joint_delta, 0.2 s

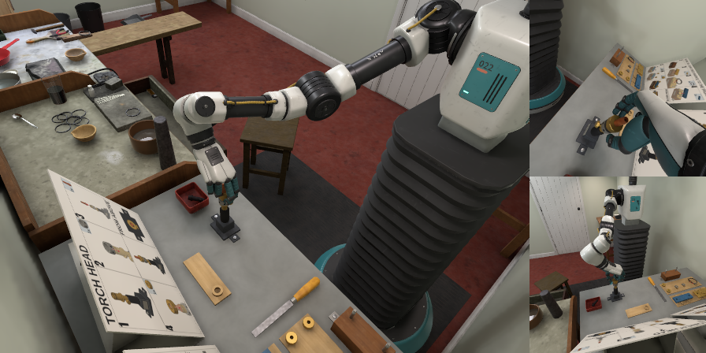R joints 56 18 45 48 -107 -92, 564 -305 158, 0 0 -100, 1 100 0, 39, tips 15 20 124, 24 74 126, 6 74 126, -10 41 66, -21 39 60. Torso joints 435. Base. Camera 888 204 828, -47 -52 -71, -78 63 6

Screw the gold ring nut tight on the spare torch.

R557488393463494404500t500499500r500500500l500500500 B500500500
